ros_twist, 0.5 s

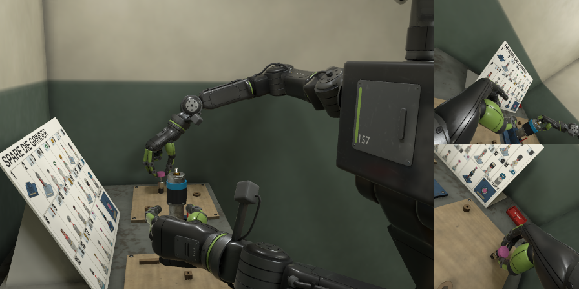R 411 -571 75, -1 0 -100, 100 8 -1, 20, tips 15 27 124, 24 63 125, 6 61 125, -10 40 63, -21 39 57. L 499 -26 162, -18 -98 0, -98 18 0, 25, tips 15 -19 124, 15 -74 125, 7 -43 74, -10 -40 66, -21 -39 59. Base. Camera 651 616 415, -33 -92 -20, -94 33 2

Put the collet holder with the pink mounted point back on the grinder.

right_twist: {linear: {x: 0.001, y: 0.002, z: 0.094}, angular: {x: 0.00, y: 0.00, z: 0.00}}
right_gripper: {position: 0.005}
right_thumb: {thumb_x: 0.000, thumb_y: 0.000, thumb_z: 0.000}
right_index: {index_x: 0.000, index_y: 0.000, index_z: 0.000}
right_middle: {middle_x: 0.000, middle_y: 0.000, middle_z: 0.000}
right_ring: {ring_x: 0.000, ring_y: 0.001, ring_z: -0.008}
right_little: {little_x: -0.001, little_y: 0.001, little_z: -0.006}
left_twist: {linear: {x: 0.000, y: 0.000, z: 0.000}, angular: {x: 0.00, y: 0.00, z: 0.00}}
left_gripper: {position: 0.024}
left_thumb: {thumb_x: 0.000, thumb_y: 0.000, thumb_z: 0.000}
left_index: {index_x: 0.000, index_y: 0.000, index_z: 0.000}
left_middle: {middle_x: 0.000, middle_y: 0.000, middle_z: 0.000}
left_ring: {ring_x: 0.000, ring_y: 0.000, ring_z: 0.000}
left_little: {little_x: 0.000, little_y: 0.000, little_z: 0.000}
cmd_vel: {linear: {x: 0.000, y: 0.000}, angular: {z: 0.000}}
